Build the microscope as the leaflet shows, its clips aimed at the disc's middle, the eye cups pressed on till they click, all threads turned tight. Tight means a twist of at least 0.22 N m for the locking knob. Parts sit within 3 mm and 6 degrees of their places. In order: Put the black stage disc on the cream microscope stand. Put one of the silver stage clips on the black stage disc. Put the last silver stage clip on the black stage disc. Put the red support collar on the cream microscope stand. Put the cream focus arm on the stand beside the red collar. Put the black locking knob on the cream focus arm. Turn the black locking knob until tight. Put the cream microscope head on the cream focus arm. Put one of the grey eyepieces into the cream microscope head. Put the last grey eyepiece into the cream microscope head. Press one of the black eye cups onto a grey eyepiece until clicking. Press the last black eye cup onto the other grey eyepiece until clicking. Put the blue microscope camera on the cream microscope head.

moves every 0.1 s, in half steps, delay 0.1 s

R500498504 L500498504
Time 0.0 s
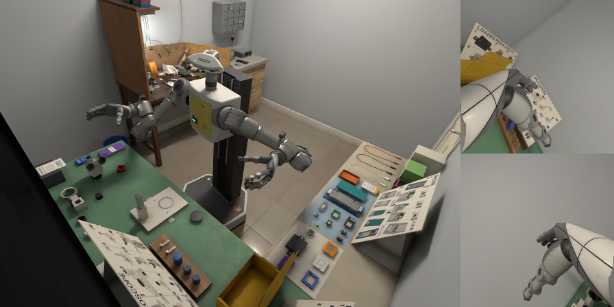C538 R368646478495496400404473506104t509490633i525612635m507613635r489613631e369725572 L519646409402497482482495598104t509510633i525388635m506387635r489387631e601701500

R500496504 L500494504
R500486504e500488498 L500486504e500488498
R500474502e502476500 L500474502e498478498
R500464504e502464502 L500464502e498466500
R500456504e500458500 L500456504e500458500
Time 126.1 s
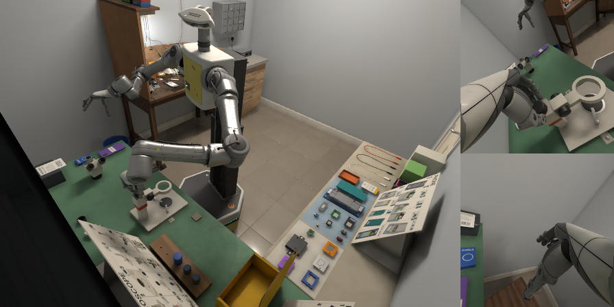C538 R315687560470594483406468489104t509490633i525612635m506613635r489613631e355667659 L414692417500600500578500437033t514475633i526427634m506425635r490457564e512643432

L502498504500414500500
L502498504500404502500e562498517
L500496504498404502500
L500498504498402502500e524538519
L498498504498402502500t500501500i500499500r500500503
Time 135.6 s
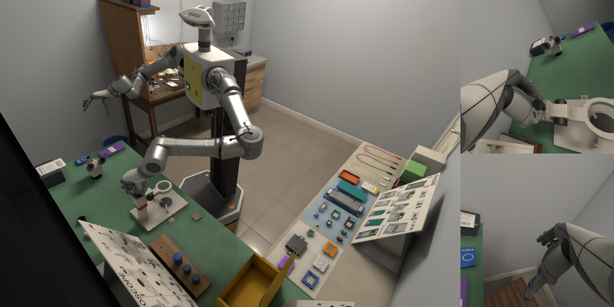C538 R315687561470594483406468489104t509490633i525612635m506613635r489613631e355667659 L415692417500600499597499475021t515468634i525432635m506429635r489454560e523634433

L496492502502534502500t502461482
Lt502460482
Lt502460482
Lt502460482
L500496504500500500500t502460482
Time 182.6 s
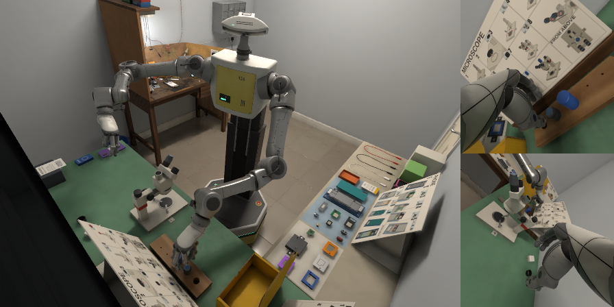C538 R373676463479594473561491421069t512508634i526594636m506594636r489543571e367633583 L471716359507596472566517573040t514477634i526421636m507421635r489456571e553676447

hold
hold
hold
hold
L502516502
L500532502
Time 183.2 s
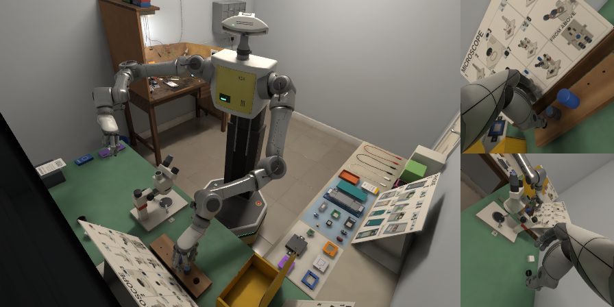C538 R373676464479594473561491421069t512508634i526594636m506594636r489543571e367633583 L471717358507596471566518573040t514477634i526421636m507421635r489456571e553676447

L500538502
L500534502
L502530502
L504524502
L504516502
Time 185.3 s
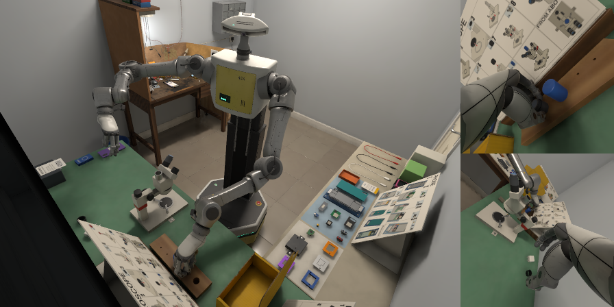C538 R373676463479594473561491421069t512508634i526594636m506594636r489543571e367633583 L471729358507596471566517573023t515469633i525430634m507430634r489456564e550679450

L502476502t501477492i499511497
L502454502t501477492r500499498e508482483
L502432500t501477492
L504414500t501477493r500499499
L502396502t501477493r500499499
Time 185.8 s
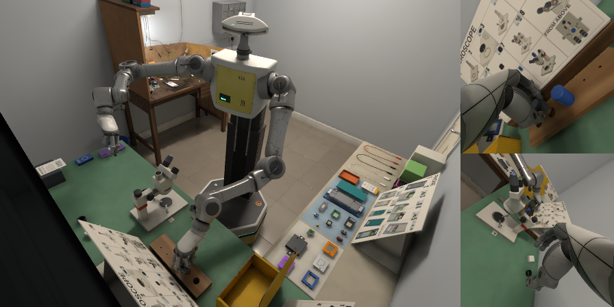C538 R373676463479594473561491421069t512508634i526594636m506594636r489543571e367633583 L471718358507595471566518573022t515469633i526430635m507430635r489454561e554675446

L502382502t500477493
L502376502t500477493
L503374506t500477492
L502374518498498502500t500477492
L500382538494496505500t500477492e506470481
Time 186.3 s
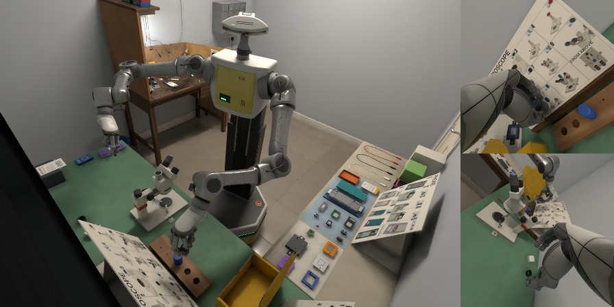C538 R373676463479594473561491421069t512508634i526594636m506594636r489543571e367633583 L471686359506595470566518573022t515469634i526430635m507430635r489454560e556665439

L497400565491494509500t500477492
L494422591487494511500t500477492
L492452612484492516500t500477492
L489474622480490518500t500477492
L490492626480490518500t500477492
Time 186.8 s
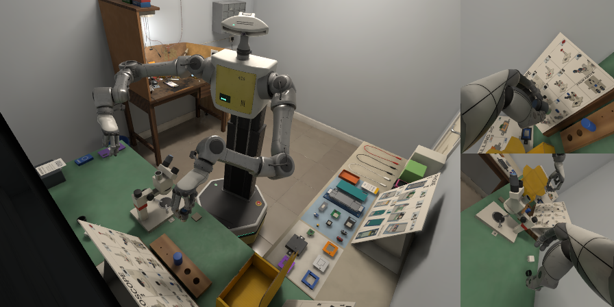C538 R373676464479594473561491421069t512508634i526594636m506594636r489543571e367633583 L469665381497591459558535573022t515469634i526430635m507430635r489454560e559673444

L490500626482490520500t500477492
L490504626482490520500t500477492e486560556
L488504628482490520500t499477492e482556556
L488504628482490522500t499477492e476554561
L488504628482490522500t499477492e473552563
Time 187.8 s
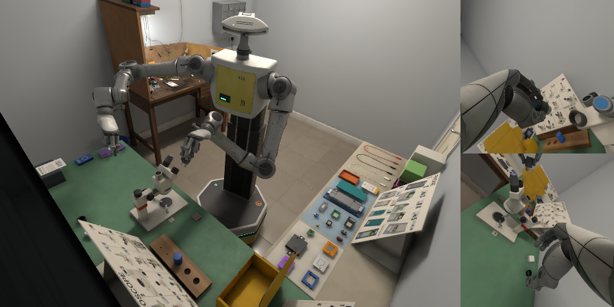C538 R373676464479594473561491421069t512508634i526594636m506594636r489543571e367633583 L461665446473565429523576561022t515469634i526430635m507430635r489454560e549700476

L477534525493498509500t499477492
L478536498t499477492
L482528486t499477492
L491516489t499477492
L498506496t499477492
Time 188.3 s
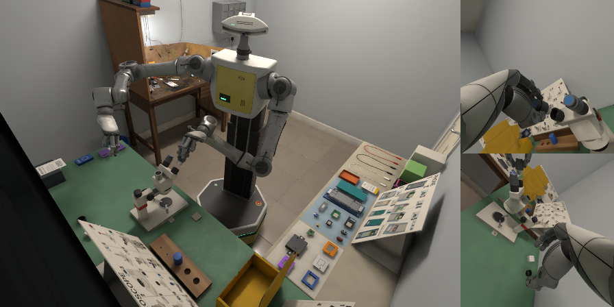C538 R373676463479594473561491421069t512508634i526594636m506594636r489543571e367633583 L455672450471561426518579558022t515469634i526430635m507430635r489454560e549701479

Lt498477492
Lt498477492
Lt498477492
Lt498477492
Lt498477492
Lt498477492
Lt498477492
L502502500t498477492
L500506498502502502500t498477492
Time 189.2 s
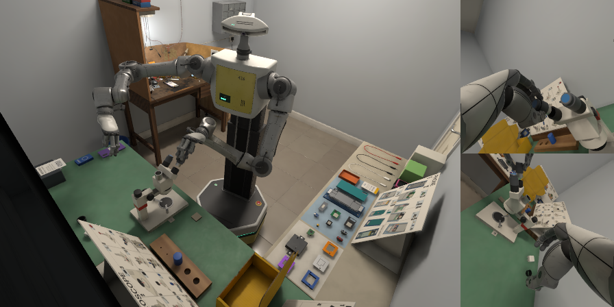C538 R373676464479594473561491421069t512508634i526594636m506594636r489543571e367633583 L455673449471561426518579558022t515469634i526430635m507430635r489454560e550701479

L500508496t498477492
L500506496t498477492
L498506496t498477492
L498506496t497477492
L497506494t497477492
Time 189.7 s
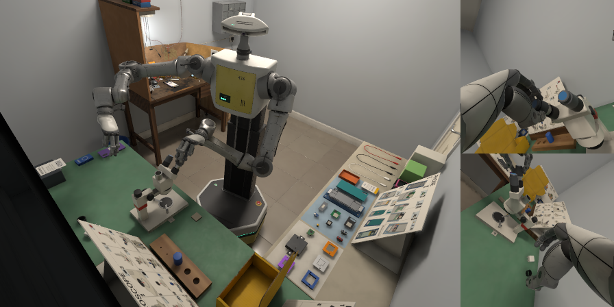C538 R373676463479594473561491421069t512508634i526594636m506594636r489543571e367633583 L454675448470561427518579559022t515469634i526430635m507430635r489454560e550702479

L499506494t497477492e499496490
L499506494t497477492i498510497
L497506494t497477492
L498506496t497477492
L498504496t497477492
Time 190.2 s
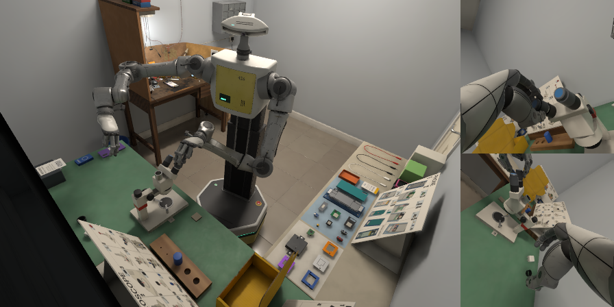C538 R373676463479594473561491421069t512508634i526594636m506594636r489543571e367633583 L452677446470561427518579559022t515469634i526430635m507430635r489454560e550701478

Lt497477492
L502500500t497477492
Lt497477492
Lt497478492
Lt498486496i499506499m500506498
Lt500498500i500501500m500501500
Lt500501500i500499500m500499500
hold
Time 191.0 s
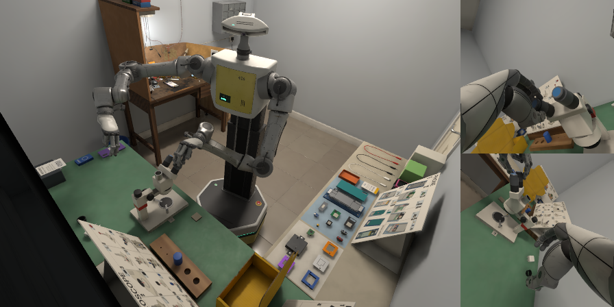C538 R373676464479594473561491421069t512508634i526594636m506594636r489543571e367633583 L452678446470561427518579559025t515470634i526429635m507429635r489454560e550701478

Lt500501500i500499500m500499500
hold
Lt499503500i500496500m500496500
Lt499506500i500494500m500495500r500502504
Lt499505500i500495500r500503507
Li500498500r500502508
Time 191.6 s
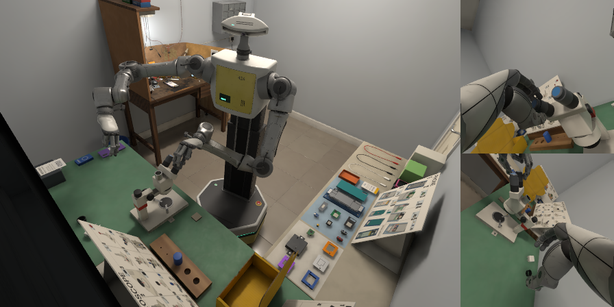C538 R373676464479594473561491421069t512508634i526594636m506594636r489543571e367633583 L452678446470561427518579559035t514475634i526424635m507424635r489455562e550701478

Lm500499500r500501506
Lr500500504
hold
Lr500500502
Lr500500501
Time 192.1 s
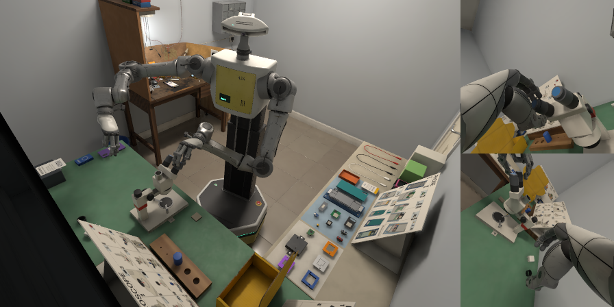C538 R373676464479594473561491421069t512508634i526594636m506594636r489543571e367633583 L452678446470561427518579559038t514477634i526422635m507423635r489457571e550701478

R501494506498502500500t501503501i500498500m500497500 L507492505
R496488515498512498500t501507501i500495500m500494500 L516480516
R487480530498524496500t502510500i500492500m500491500 L524464519
R479472545495534492500t502510500i500490500 L530446513500500496500e495492489
R470464556491544491500t500503500i500495500m500495500 L529432491501504492500e491480471
R467460564491552489500t500503500i500495500m500495500 L523422455503506488500e491468451
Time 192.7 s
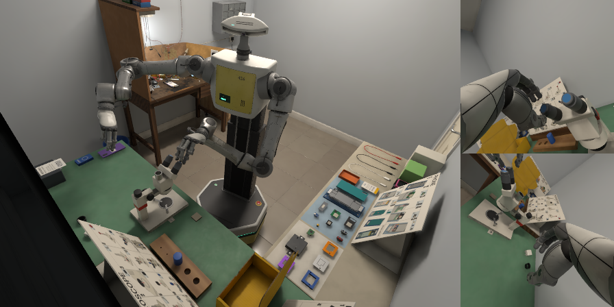C538 R369671471477594474543486411049t513519634i526584636m506585636r489543571e367628595 L457669448470562427520578559038t514477634i526423635m507423635r489457571e550700476

R465456566491556489500m500498499 L520418427502508486500e493456434
R463456566489558489500t501510498i500494499m500495498r500500498 L521416417502510484500e494448426
R463456568489558491500t500501500i500499500m500499500r500500501 L525416417504510483500e500442426
R462454573489558491500t500499500r500500501e521488560 L535418416504510481500e512438424
R463456570489556491500r500500501 L547424416504512479500e530436426
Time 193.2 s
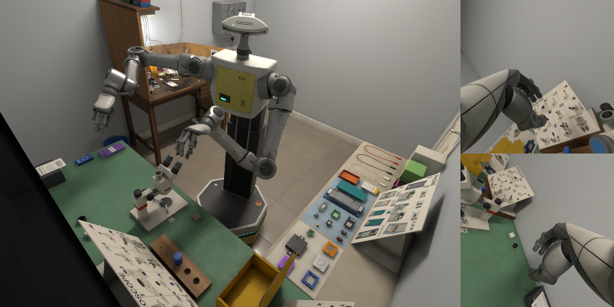C538 R358659489474594477491474404040t514523634i526579635m506580635r489543571e373620615 L462648428474569432537572559038t514477634i526423635m507423635r489457571e550685457

R467462564491552493500i500501500 L564436419504516479500e553440434
R472466553493546495500 L578448423506516479500e576442441
R478472541494534497500 L593462428508518477500
R487482528496522498500 L602476435508518477500
R494492517500512500500 L607488444508518477500
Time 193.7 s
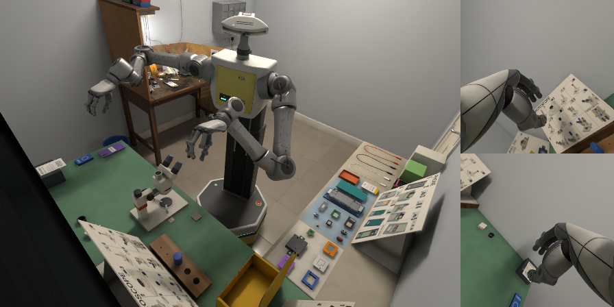C538 R351651503472594479453468417043t514521634i526581636m506580635r489543571e377624623 L481635407480577440560558555038t514477634i526423635m507423635r489457571e571671442

L611494450508518479500
L614498453508520479500
L614500461508520479500
L616504471510520479500
L617510481512520479500
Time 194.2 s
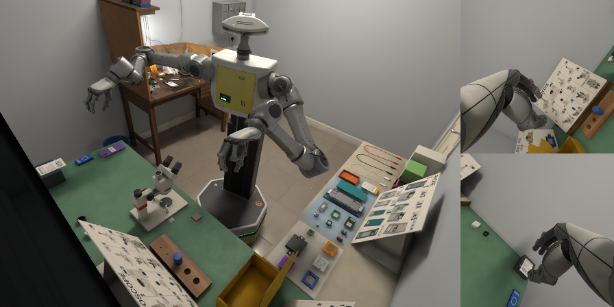C538 R350650504471594481451468419043t514521634i526581636m506580635r489543571e377624623 L511634395487585449580540545038t514477634i526423635m507423635r489457571e605659445

L618514493512520479500
L617518503512522481500e596466550
L614522516512522483500e587474557
L609524524512520483500e575480558
L600526531510518483500
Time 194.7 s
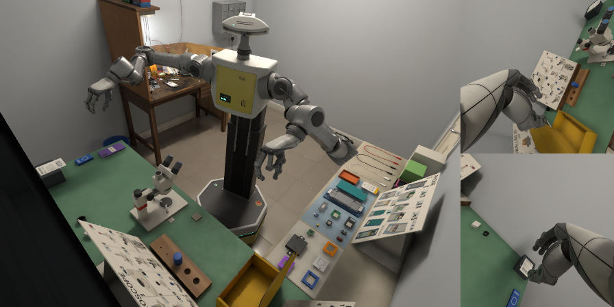C538 R350650504471594481451468419043t514521634i526581636m506580635r489543571e377623623 L543640395493591459593521530038t514477634i526423635m507423635r489457571e631651459

L584524533511514487500
L564520529509510489500
L540514520505506493500
L519508510504502496500
hold
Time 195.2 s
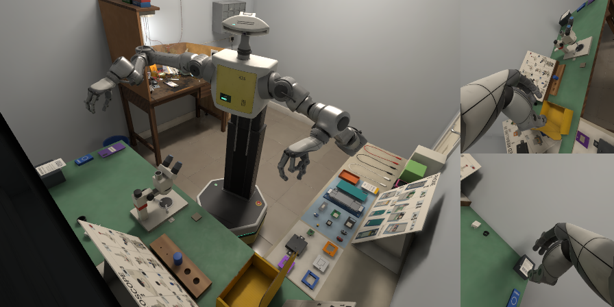C538 R350650504471594481451468419043t514521634i526581636m506580635r489543571e377623623 L561645402497593465597511520038t514477634i526423635m507423635r489457571e640650469

hold
hold
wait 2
L500500502
hold
hold
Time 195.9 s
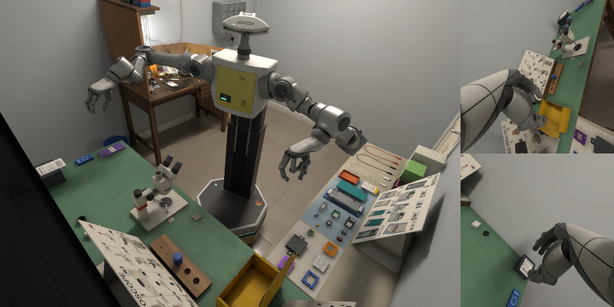C538 R350650504471594481451468419043t514521634i526581636m506580635r489543571e377623623 L561645402498594465597510521038t514477634i526423635m507423635r489457571e640650469

hold
B500500502
B503501507
B506502516
B509504526
L502502498 B513505535
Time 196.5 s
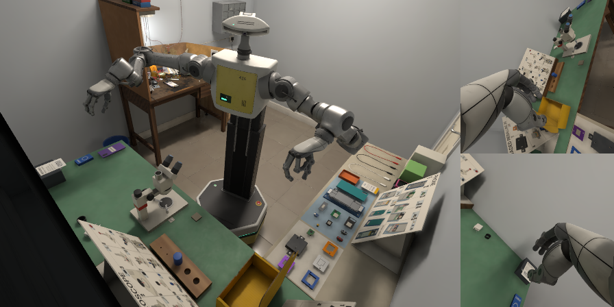C538 R353650494472594479454468417043t514521634i526581636m506580635r489543571e374623614 L568645402500594465596509525038t514477634i526423635m507423635r489457571e644650471

R504496500500500500500 B517506544
B519507552
B521509559
R502498504 B524510565
B526510571
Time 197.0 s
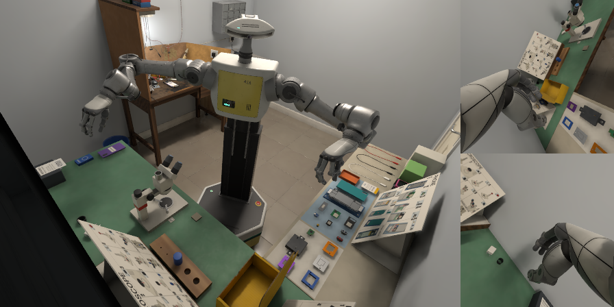C538 R371650449477594474472468409043t514521634i526581636m506580635r489543571e367623571 L600645402507594466589510544038t514477634i526423635m507423635r489457571e660650486

B527511575
B528512579
B529512581
B529512581
B528512580
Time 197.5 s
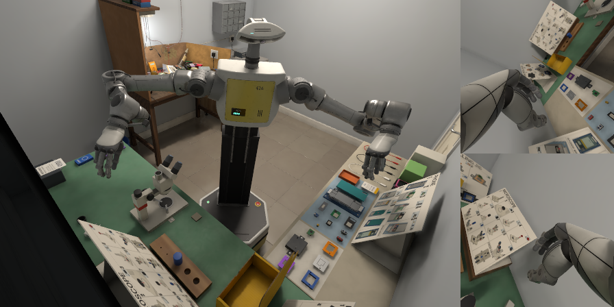C538 R412650393486594469500469405043t514521634i526581636m506580635r489543571e373623508 L645645415517594470572510569038t514477634i526423635m507423635r489457571e678650514

B528512579
B527511575
B526511572
B524510567
B522509561
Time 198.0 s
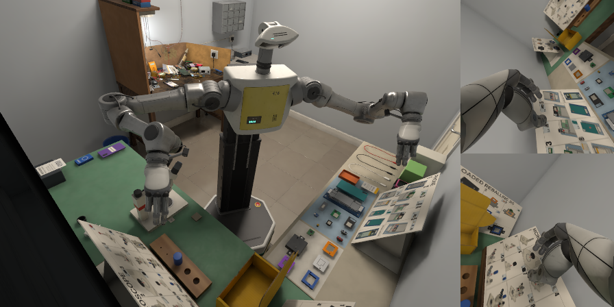C538 R465650353495594466527469409043t514521634i526581636m506580635r489543571e395623453 L683645440524594475550510586038t514477634i526423635m507423635r489457571e687650543

B519507553
B516506545
B513505537
B510504527
B507502518
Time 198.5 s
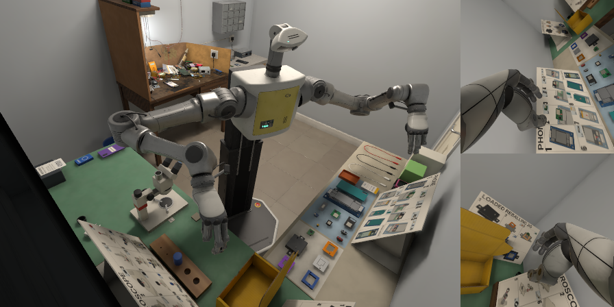C538 R499650338500594466541469414043t514521634i526581636m506580635r489543571e414623426 L701645458528594479536510593038t514477634i526423635m507423635r489457571e688650561

B503501508
hold
hold
hold
hold
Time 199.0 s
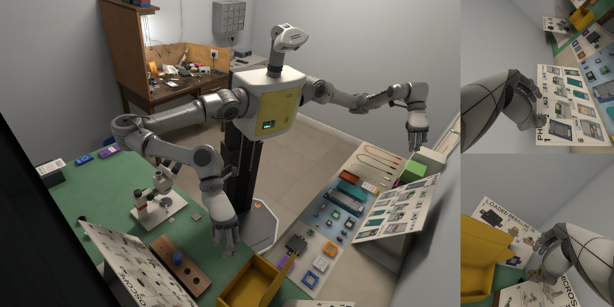C538 R502650337501594466542468415043t514521634i526581636m506580635r489543571e416623423 L702645460528594480535510593038t514477634i526423635m507423635r489457571e688650562

hold
hold
hold
hold
R496506484502502504500
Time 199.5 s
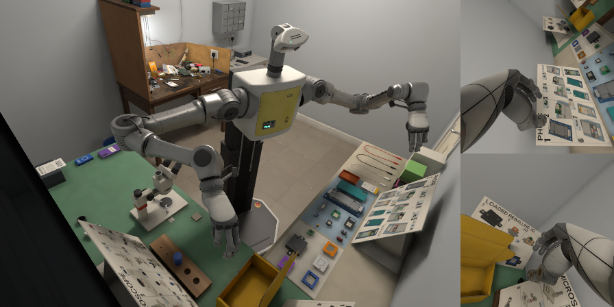C538 R502650337501594466542468415043t514521634i526581636m506580635r489543571e416623423 L702645460528594480535510593038t514477634i526423635m507423635r489457571e688650562

R496516464505506508500
R494528440505510513500
R490536423508514517500e547508435
R488540409508516519500
R487546403508516521500
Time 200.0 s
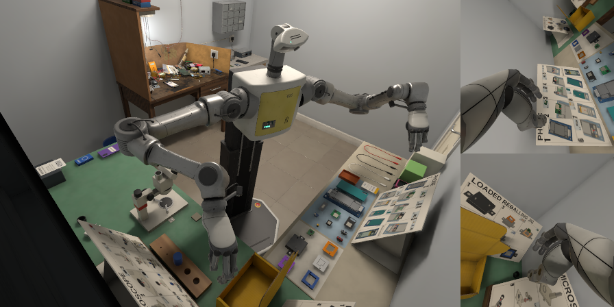C538 R499659319485595473536480409043t514521634i526581636m506580635r489543571e426624410 L702645459528594480535510593038t514477634i526423635m507423635r489457571e688650562

R486550405508516521500
R487554413506516521500
R486558423504514520500
R485558435502510518500
R480562446502508514500
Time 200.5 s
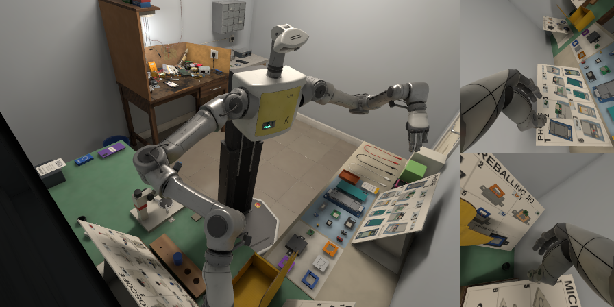C538 R494674297465592484526493404043t514521634i526581636m506580635r489543571e445637394 L702645459528594480535510593038t514477634i526423635m507423635r489457571e688650562

R479566452501508512500
R477570456499508512500
R478570460499506512500
R480570468499504508500
R483566476499502506500
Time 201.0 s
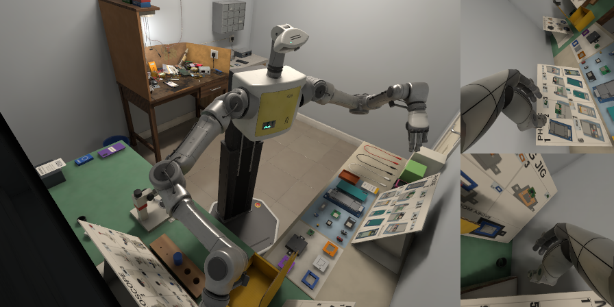C538 R488693285455589489520497402043t514521634i526581636m506580635r489543571e456646389 L702645459528594480535510593038t514477634i526423635m507423635r489457571e688650562

R486564485500502504500
R491560491
R493560495498500502500e524524499
R494560497
R494558497
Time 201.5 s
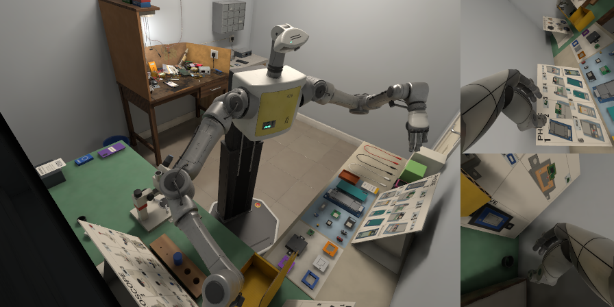C538 R485709281453587490519498402043t514521634i526581636m506580635r489543571e463653389 L702645460528594480535510593038t514477634i526423635m507423635r489457571e688650562

R496558498
R496550496
R493542495
R495534492
R495526492
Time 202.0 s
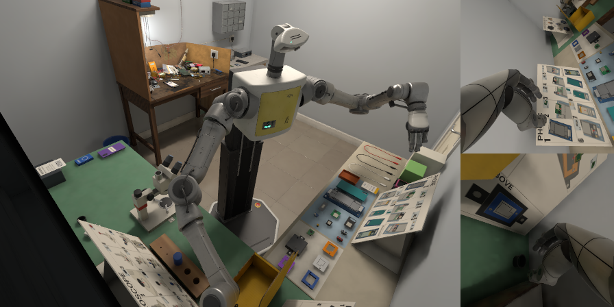C538 R484723279453587490519498402043t514521634i526581636m506580635r489543571e470659389 L702645460528594480535510593038t514477634i526423635m507423635r489457571e688650562

R498516496
R496508500
R498502502
R498500502
hold
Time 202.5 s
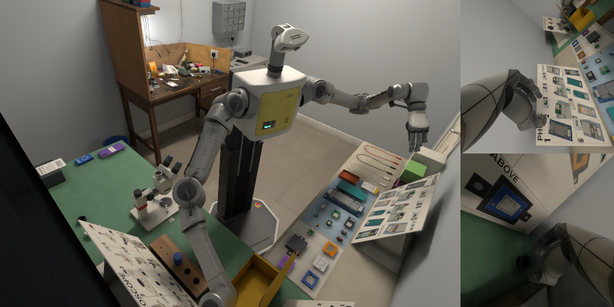C538 R484726279453587489519498402043t514521634i526581636m506580635r489543571e472660389 L702645460528594480535510593038t514477634i526423635m507423635r489457571e688650562

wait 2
R498508502
R496520502
R496524502
R496522502
R498520502
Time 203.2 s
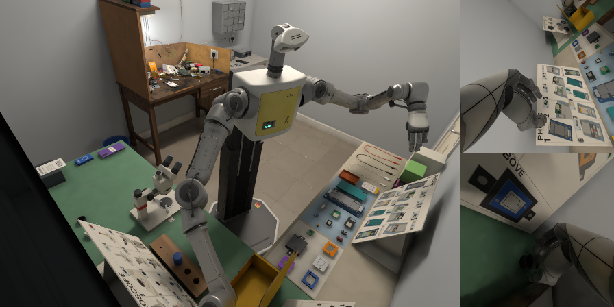C538 R483730278453587489519498402043t514521634i526581636m506580635r489543571e474663389 L702645460528594480535510593038t514477634i526423635m507423635r489457571e688650562

R498518502
hold
hold
R500498502
Rt500502500i500498500m500498500
Rt501505500i500494500m500495500
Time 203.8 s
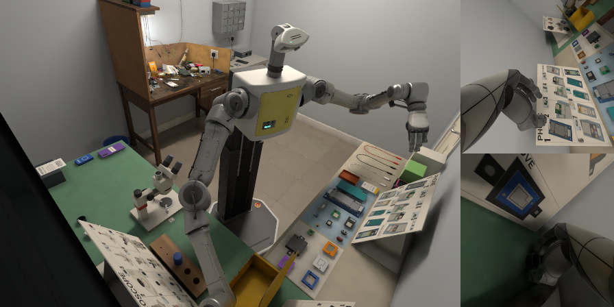C538 R483733278453587489519498402043t514521634i526580636m506580635r489543571e476664389 L702645460528594480535510593038t514477634i526423635m507423635r489457571e688650562

Rt501508500i500491500m500491500
Rt502510500i500489500m500490500
Rt502510501i500494500m500495500
Rt500499500i500498500m500499500
Rt501512496i499493498m500494497r500500498
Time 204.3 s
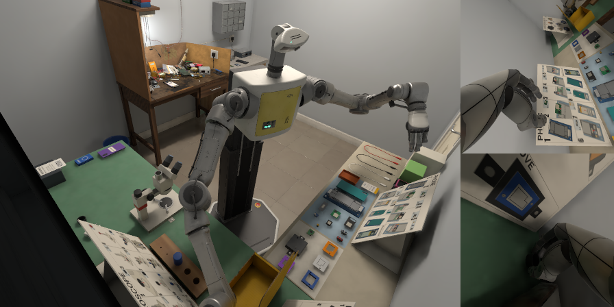C538 R483733278453587489519498402028t515528635i526572636m506572636r489543571e476664389 L702645460528594480535510593038t514477634i526423635m507423635r489457571e688650562

Rt502525491i498487495m500487494r500500497
Rt502525492i498488496m500488495r500500497
Rt502525492i498486496m500487495r500500497
Rt502524492r500500497
Rt502524492r500500497
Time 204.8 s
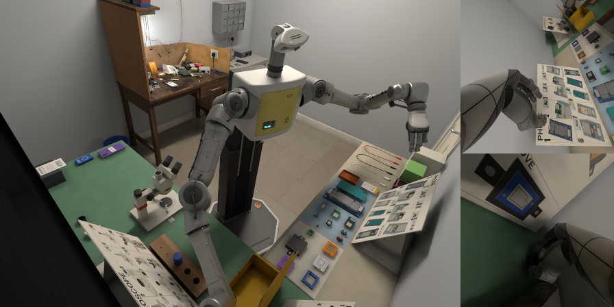C538 R483733278453587489519498402025t515529634i526571636m507571635r489544567e476664389 L702645460528594480535510593038t514477634i526423635m507423635r489457571e688650562

Rt502524492m499488496r500500497
Rt502524492r500501497
Rt502524492r500501497
Rt502524492r500501497
R498500502t502524492r500501498
Rt502524492
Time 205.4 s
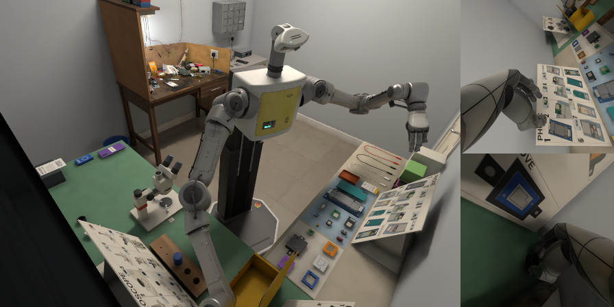C538 R483733278453587489519498402025t515529634i526571636m506570635r489545561e476664389 L702645460528594480535510593038t514477634i526423635m507423635r489457571e688650562

Rt502526492i498486496m500487495r499502499
Rt502524492m500488495
Rt502528491i498485496m500486495
R500490502t503533488i497482494m500484493
R500476504502502500500t503534487
R501460508t503531489i497483495m500485494
R501450510t502524493i498487496m500488496
